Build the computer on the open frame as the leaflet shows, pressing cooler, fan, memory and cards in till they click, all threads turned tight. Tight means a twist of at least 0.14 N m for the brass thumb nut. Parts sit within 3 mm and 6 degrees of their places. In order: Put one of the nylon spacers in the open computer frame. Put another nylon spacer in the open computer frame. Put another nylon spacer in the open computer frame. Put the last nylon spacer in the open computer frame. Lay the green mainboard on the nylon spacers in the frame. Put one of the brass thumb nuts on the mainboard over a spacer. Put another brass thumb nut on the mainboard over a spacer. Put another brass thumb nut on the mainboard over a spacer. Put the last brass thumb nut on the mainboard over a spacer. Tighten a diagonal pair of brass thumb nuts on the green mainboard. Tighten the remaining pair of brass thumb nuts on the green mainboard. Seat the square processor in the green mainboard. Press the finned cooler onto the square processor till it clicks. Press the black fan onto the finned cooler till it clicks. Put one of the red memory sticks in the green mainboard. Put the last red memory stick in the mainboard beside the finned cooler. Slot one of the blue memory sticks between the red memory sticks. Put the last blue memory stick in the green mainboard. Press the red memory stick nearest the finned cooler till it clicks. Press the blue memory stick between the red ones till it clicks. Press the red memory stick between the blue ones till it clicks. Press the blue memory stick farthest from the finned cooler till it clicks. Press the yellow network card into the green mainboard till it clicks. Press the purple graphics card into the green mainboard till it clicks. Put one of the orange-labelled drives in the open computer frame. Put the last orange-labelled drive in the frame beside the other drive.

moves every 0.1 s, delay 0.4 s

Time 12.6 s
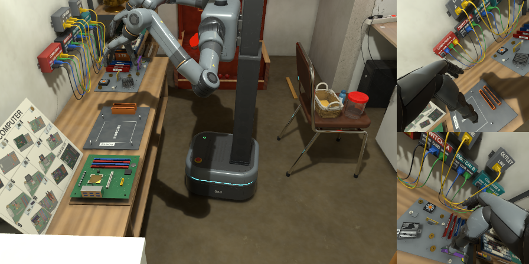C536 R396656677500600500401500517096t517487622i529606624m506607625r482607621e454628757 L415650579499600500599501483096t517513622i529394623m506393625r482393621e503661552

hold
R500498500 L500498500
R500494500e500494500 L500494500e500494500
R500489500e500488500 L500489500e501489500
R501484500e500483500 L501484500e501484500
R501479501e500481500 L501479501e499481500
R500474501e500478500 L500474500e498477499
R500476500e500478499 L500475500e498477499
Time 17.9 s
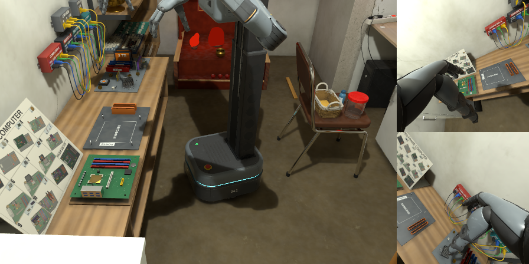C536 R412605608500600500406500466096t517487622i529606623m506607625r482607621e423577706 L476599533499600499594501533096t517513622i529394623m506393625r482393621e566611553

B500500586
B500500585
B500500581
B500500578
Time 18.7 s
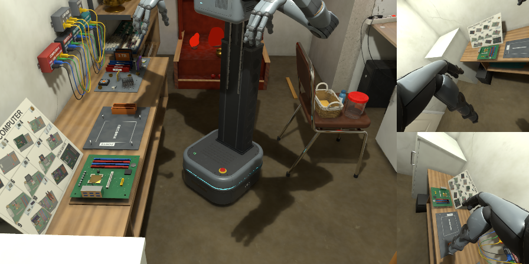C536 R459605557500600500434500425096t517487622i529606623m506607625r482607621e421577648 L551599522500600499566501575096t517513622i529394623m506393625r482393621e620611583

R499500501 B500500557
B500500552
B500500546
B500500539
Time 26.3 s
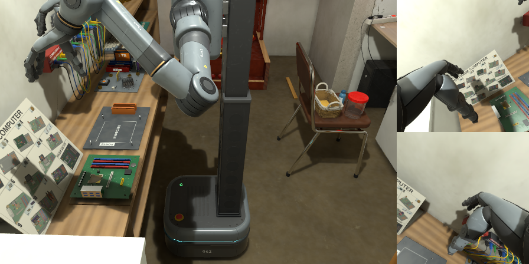C536 R370605547500600500400500499096t517487622i529606623m506601625r482604621e412577635 L405599454499600500600501501096t517513622i529394623m506393625r482393621e496611443

Rm500499494
Rm500500496r500500498
R500496501m500500497
R500490504i500499501
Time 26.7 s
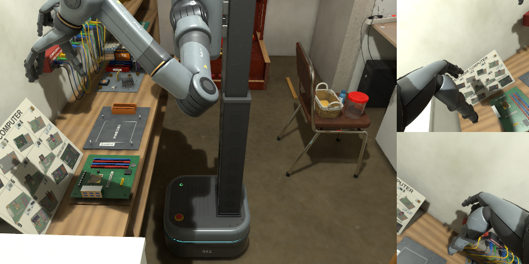C536 R370605547500600500400500499071t517487622i529605624m506545582r487540575e412577635 L405599454499600500600501501096t517513622i529394623m506393625r482393621e496611443

R501489516501501500500t500506502i499489502
R503493532502502500500t500511502i498484502
R504497545502503500500t500512501i499487500
R504498553503503500500t500512500i499491499
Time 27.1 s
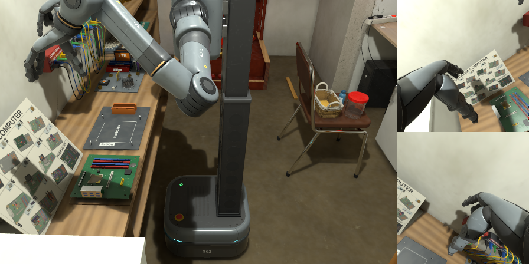C536 R370605547500600500400500499071t517487622i529605624m506544576r487540567e412577635 L405599454499600500600501501096t517513622i529394623m506393625r482393621e496611443

R505500554503503500500t500510500i499490500e518499540
R505500554503504500500t500512500i499488500e522497542
R505500553504504500500t500512500i499488500
R504499553504504500500t500510500i499488500
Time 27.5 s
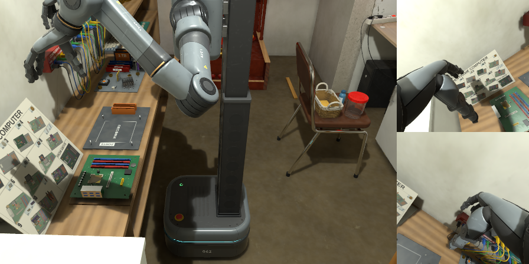C536 R371601559499600502400499502053t517497624i527590625m506544575r487540567e415577645 L405599454499600500600501501096t517513622i529394623m506393625r482393621e496611443

R504500554504504500500t500509500i499490500
R504500554503504500500t500507500i500495500
R505500554503503500500t500508500i500497500
R505500554504503500500t500503499i499493498r500500499e540489529
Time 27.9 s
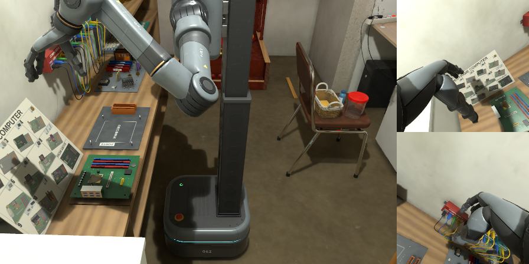C536 R372601582499600506400498507033t517511624i526577625m506544575r487540567e424577663 L405599454499600500600501501096t517513622i529394623m506393625r482393621e496611443

R504500553504504500500t501517496i498480494m500500497r500500497
R504499553503504500500t500503500i500501500m500500499r500500499
R504500554503504500500t501511498i500494498m500500499r500500499
R505500554503503500500t499495502i501511503m500500502r500500501
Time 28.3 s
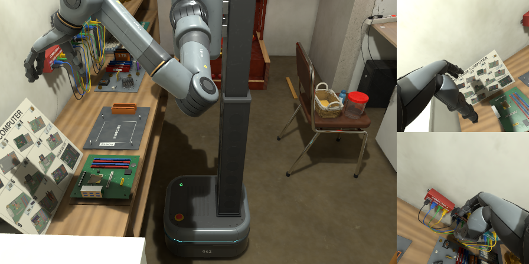C536 R374601606499599511401497512019t517521624i525568625m506544575r487540567e438576678 L405599454499600500600501501096t517513622i529394623m506393625r482393621e496611443

R505500554503503500500
R505499555503504500500m500500501
R504499554504504500500t500498500
R504500553504504500500
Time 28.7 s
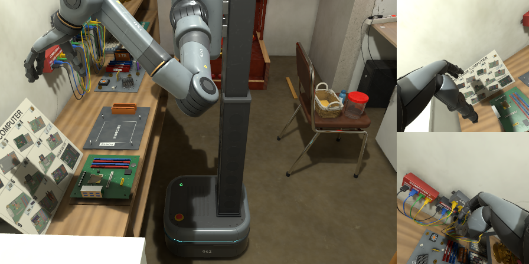C536 R376602629499599516402496518005t517530623i525560623m506544574r487540566e458570688 L405599454499600500600501501096t517513622i529394623m506393625r482393621e496611443

R504501554503504501500
R504501554503504501500
R504510546503503500500
R503521535502502500500
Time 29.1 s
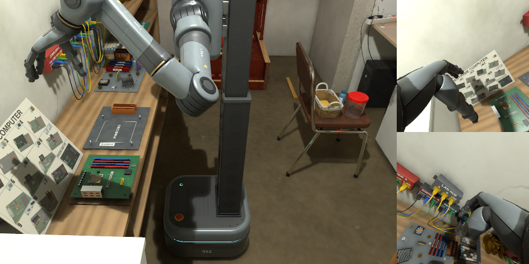C536 R378601653500598520403495522012t517526624i525566625m506544575r487540566e477562690 L405599454499600500600501501096t517513622i529394623m506393625r482393621e496611443

R502532521
R501538510501501500500
R500541502
R500541499
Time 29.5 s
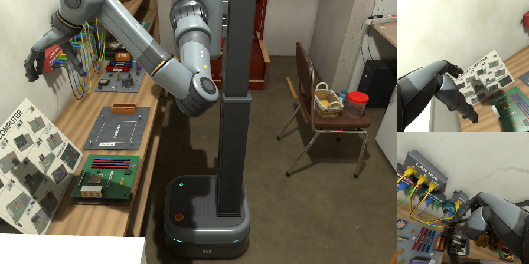C536 R380603675501597525404494527012t517526623i525567625m506544575r487540566e489555688 L405599454499600500600501501096t517513622i529394623m506393625r482393621e496611443

R500541499
R501541500
R501540500
R500541500
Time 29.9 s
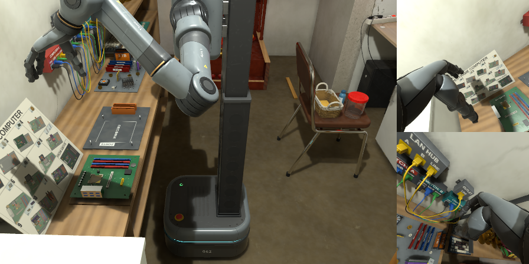C536 R380618681501597526404494528012t517526623i525567625m506544575r487540566e489555688 L405599454499600500600501501096t517513622i529394623m506393625r482393621e496611443

R500541500
R500541500
R500541500
R500540500
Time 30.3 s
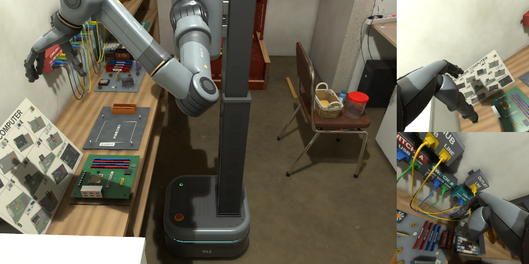C536 R380636680501597526404494528012t517526623i525567625m506544575r487540566e484560690 L405599454499600500600501501096t517513622i529394623m506393625r482393621e496611443

R501541500
R501540500e488522502
R500540500e487521501
R499539500e489524501
